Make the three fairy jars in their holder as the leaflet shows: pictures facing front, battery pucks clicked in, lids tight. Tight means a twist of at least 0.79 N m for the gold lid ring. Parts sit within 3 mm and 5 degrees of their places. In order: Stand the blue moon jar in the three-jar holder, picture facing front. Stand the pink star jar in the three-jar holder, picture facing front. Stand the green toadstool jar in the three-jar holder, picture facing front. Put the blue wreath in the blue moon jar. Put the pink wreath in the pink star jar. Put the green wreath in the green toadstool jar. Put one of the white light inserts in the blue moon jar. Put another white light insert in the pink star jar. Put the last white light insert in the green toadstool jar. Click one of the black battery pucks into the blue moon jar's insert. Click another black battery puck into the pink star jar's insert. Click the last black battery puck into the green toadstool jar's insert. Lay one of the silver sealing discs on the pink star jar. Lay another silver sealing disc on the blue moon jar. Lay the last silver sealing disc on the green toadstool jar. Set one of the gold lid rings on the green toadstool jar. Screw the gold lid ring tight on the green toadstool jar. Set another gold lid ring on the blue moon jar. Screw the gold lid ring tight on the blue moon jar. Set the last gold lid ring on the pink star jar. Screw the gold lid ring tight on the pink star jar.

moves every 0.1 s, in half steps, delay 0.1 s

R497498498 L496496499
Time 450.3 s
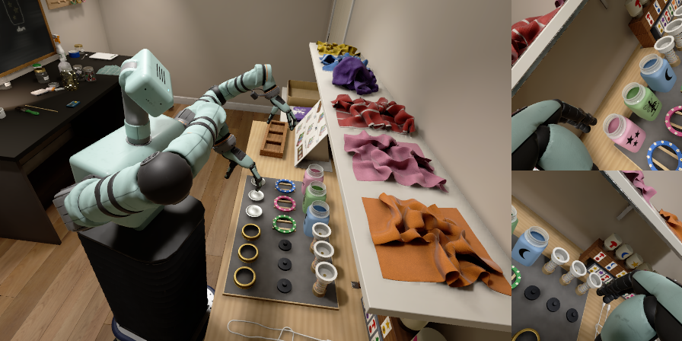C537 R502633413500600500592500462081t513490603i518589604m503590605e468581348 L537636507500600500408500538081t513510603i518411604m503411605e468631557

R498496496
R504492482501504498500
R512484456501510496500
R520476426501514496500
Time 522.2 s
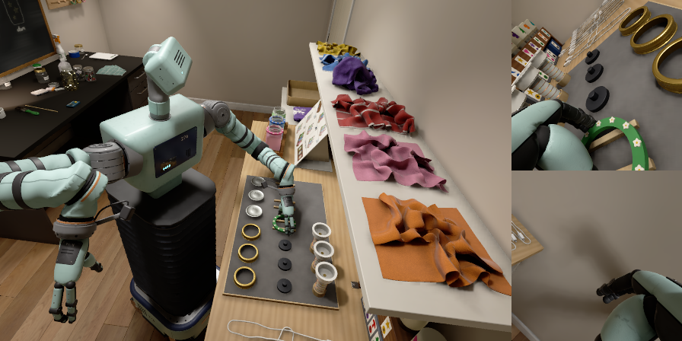C537 R430633325500600500490500400081t513490603i518589604m503590605e359604357 L544706441500600498475502597081t513513602i517418605m503413605e521684532

Lt500497501i500504501m500500501
Lt500489504i500509501m500499500
Lt500484505i500512501m500499500
Lm500503500
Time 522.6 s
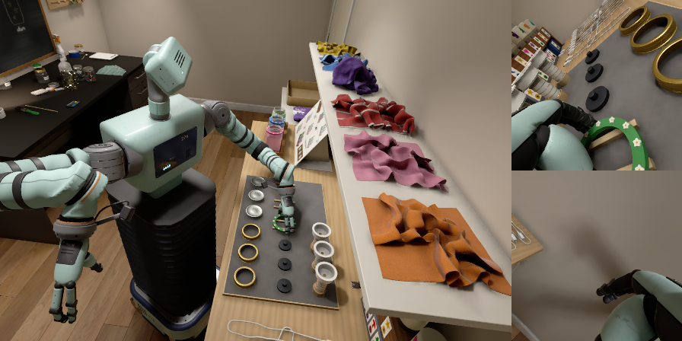C537 R430633325500600500490500400081t513490603i518589604m503590605e359604357 L544706441500600498475502597081t513514602i517418605m503415606e521684532

hold
L500484503t500487503
L499466507500498500500
L503458525500494500500
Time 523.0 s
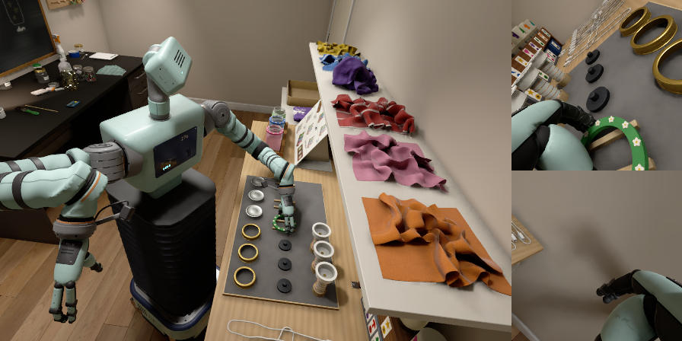C537 R430633325500600500490500400081t513490603i518589604m503590605e359604357 L544705441500600498475502597081t513513602i518418605m503415605e521683532

L509460553503492500500
L514462582503490500500e496468566
L518462603502488501500e484464584
L519462612502488501500e474456594
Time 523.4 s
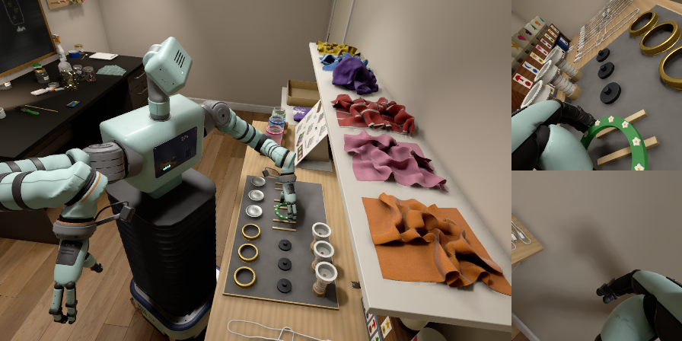C537 R430633325500600500490500400081t513490603i518589604m503590605e359604357 L547697451501600499469501595081t513512602i518417605m503415605e522677541

L518464613502488501500e465452592
L516466615502486501500e453454588
L513468615502484501500e444458581
L512468617504484501500e439464571
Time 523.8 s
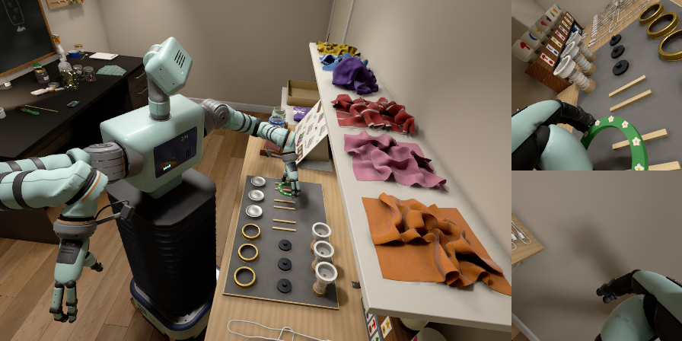C537 R430633325500600500490500400081t513490603i518589604m503590605e359604357 L550689476500600499460501592081t513512602i518417605m503415605e514668562

L512468617504482501500e434472560
L511468618503480500500e431478552
L508470619502478501500e431482542
L507470617502476501500e431486535
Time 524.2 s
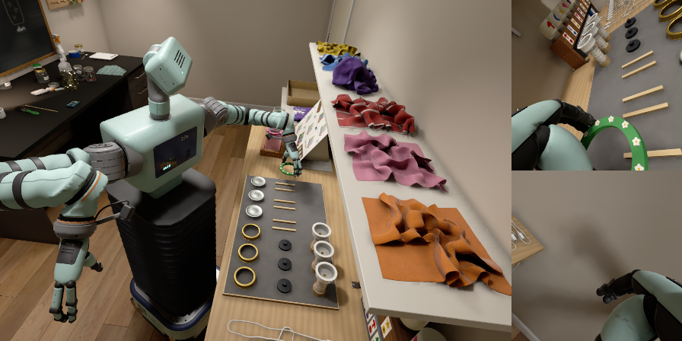C537 R430633325500600500490500400081t513490603i518589604m503590605e359604357 L553682502500600500448499585081t513512602i518417605m503415605e499662576

L504470618503476500500e434488529
L503472619504474501500e436488526
L501472621502472501500e441488520
L500474622502470501500e445492515
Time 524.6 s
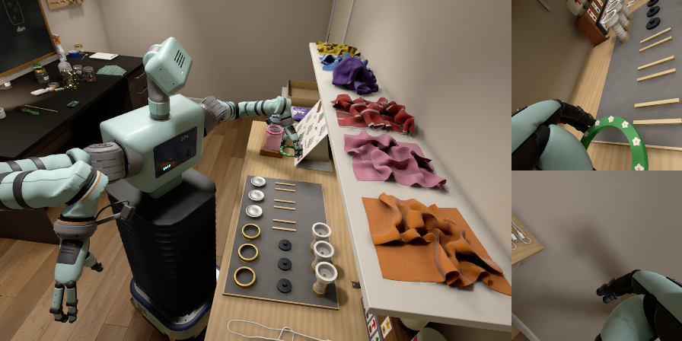C537 R430633325500600500490500400081t513490603i518589604m503590605e360604357 L554676527499600501433498575081t513512602i518417605m503415605e484659582

L499476621502470501500
L497478620502468501500
L496480622501468498500
L496482624501468498500
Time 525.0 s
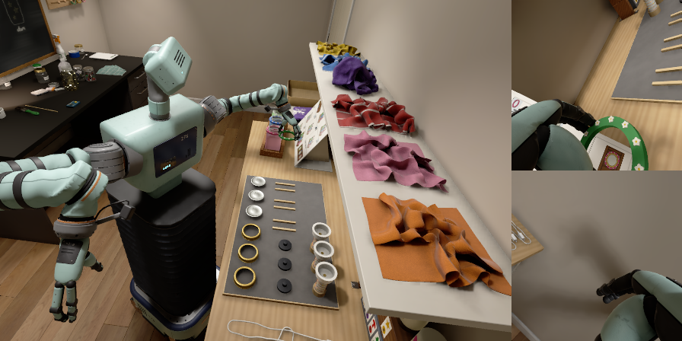C537 R430633325500600500490500400081t513490603i518589604m503590605e360604357 L554671553498600500418498558081t513512602i518417605m503415605e473657585

L494486623501466498500e478496503
L494490623501466498500e483496502
L494492623501466498500e492498501
L493494622501466498500
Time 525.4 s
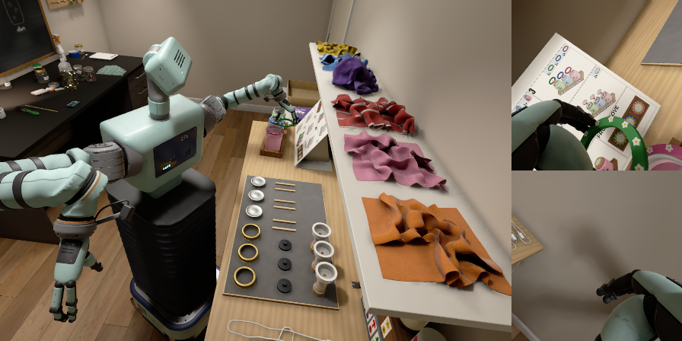C537 R430633325500600500490500400081t513490603i518589604m503590605e360604357 L553668580499600500407499536081t513512602i518417605m503415605e468655586

L493498622501464498500
L492504623501464498500
L490510622501466498500
L492514616502468497500
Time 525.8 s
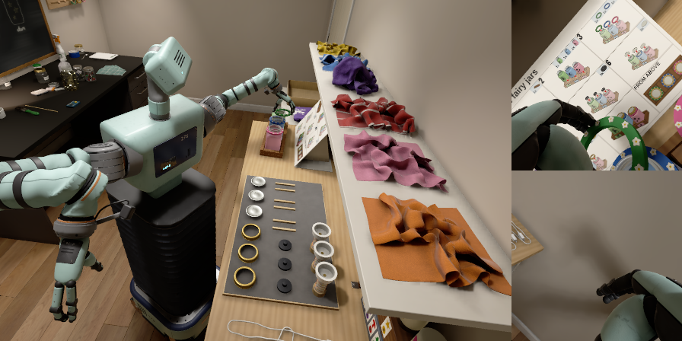C537 R430633325500600500490500400081t513490603i518589604m503590605e360604357 L552668606501600499401501511081t513512602i518417605m503415605e468654586

L492518606504468498500
L493518583503474500500e527500498
L494514556503482500500
L496508530
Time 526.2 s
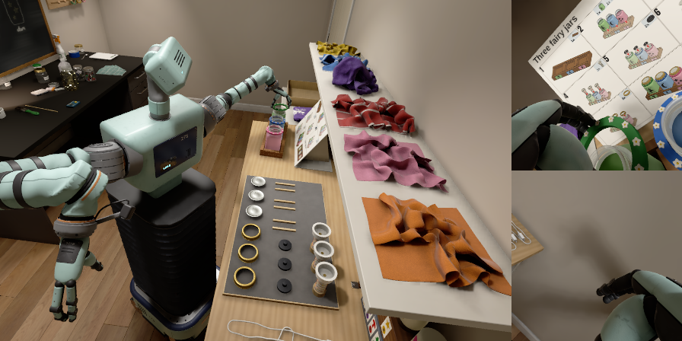C537 R430633326500600500490500400081t513490603i518589604m503590605e360604357 L551671629502600499401502490081t513512602i518417605m503415605e474652587

hold
Lt500489503i499510502m501504500
hold
hold
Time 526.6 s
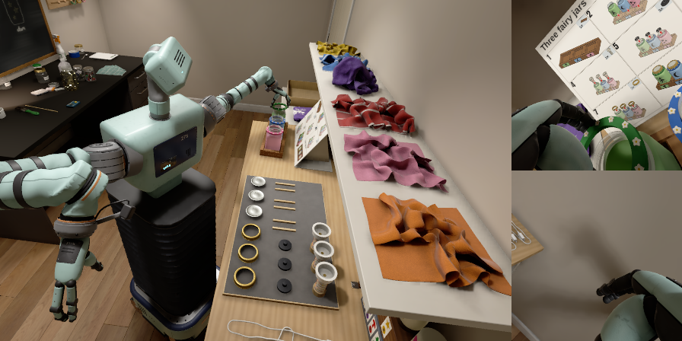C537 R430633326500600500490500400081t513490603i518589604m503590605e359604357 L551673633502600500401502486081t513512602i518417605m503415605e475652586

hold
hold
Le517520491
Le534534483
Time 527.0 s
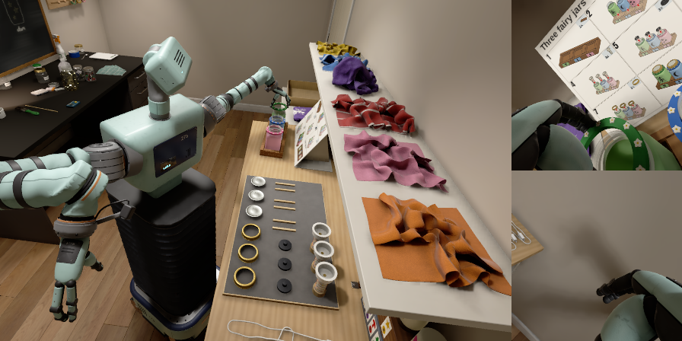C537 R430633326500600500490500400081t513490603i518589604m503590605e360604357 L550673633502600500401502486081t513513602i517418605m504416605e475652586

L500496500e536532480
L500496500500498500500e530522485
Le516510492
hold
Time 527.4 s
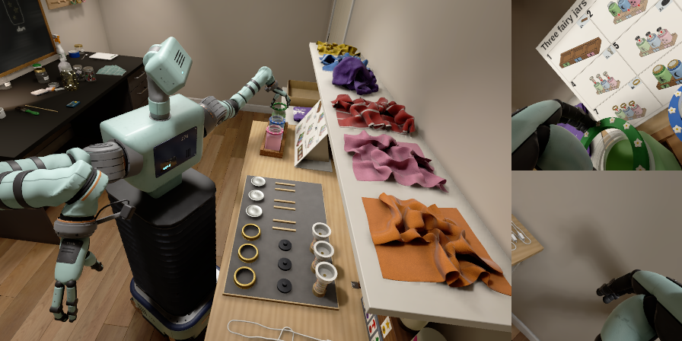C537 R430633325500600500490500400081t513490603i518589604m503590605e360604357 L551673633503600500401503485081t513513602i517418605m504416605e482659583

hold
hold
hold
L504504498498500506500
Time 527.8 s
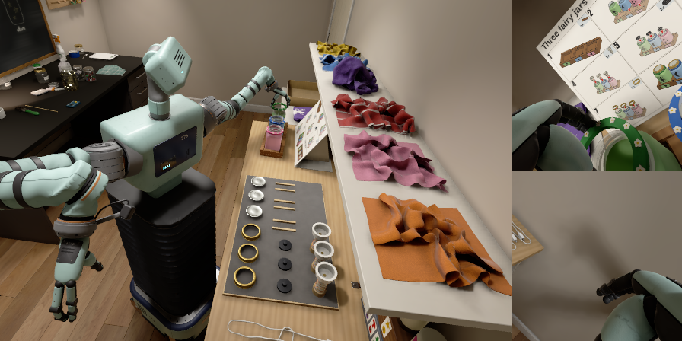C537 R430633326500600500490500400081t513490603i518589604m503590605e360604357 L550673633502600500401502485081t513513602i517418605m504416605e482659583

L505512497495500509500
L502518497
L501520498499500502500
L498520499
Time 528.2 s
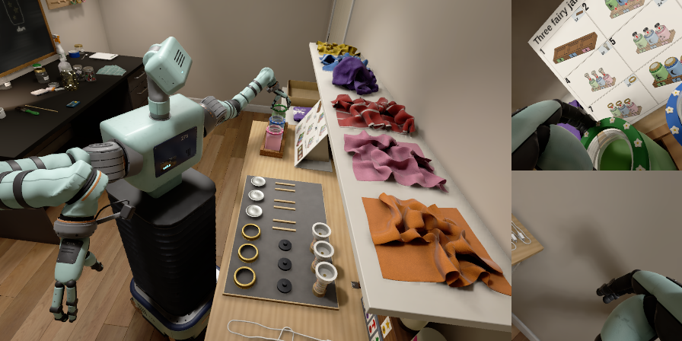C537 R430633325500600500490500400081t513490603i518589604m503590605e360604357 L551676632498600498401498485081t513513602i517418605m504416605e484658583

L498516499t501487503m500503500
L498508499
hold
hold
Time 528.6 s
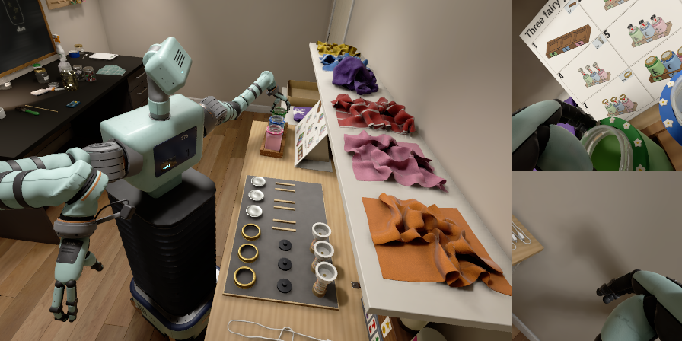C537 R430633326500600500490500400081t513490603i518589604m503590605e360604357 L551680632498600498401498485081t513513602i517418605m504416605e484660582

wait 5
Lt500494502i500505501m500502501
Lt500501500i500501500m500501500
Li500499500m500499500
L498496499t500501500i500498500m500498500
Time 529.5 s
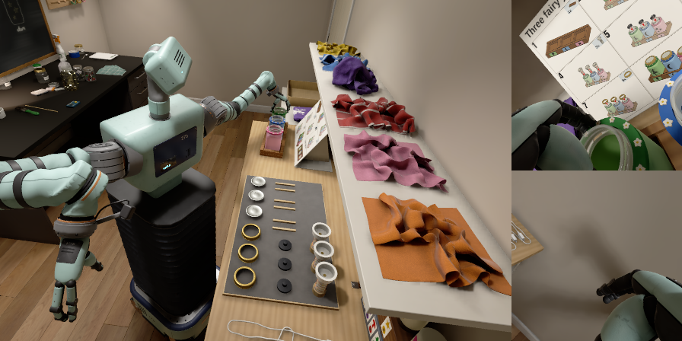C537 R430633326500600500490500400081t513490603i518589604m503590605e360604357 L551680632498600498401498485081t513514602i517417605m504415605e484660582

Li500497500m500497500
L498496499t500502500i500497500m500496500
Lt500504498i500492497m500492498
Lt500505497i500491495m500491496
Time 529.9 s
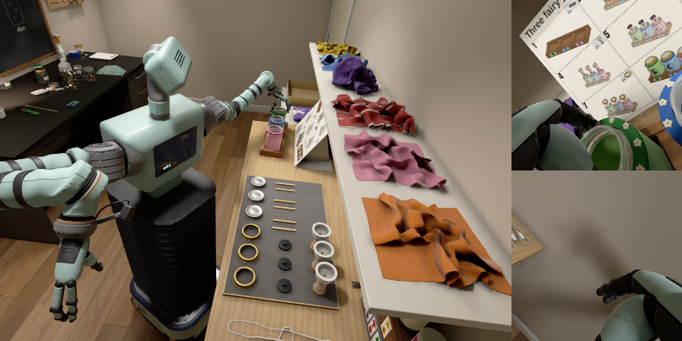C537 R430633325500600500490500400081t513490603i518589604m503590605e360604357 L551680632498600498401498485081t513515601i517414605m504413605e484660582

Lt500503498i500493496
Lt500501499i500494496
hold
hold
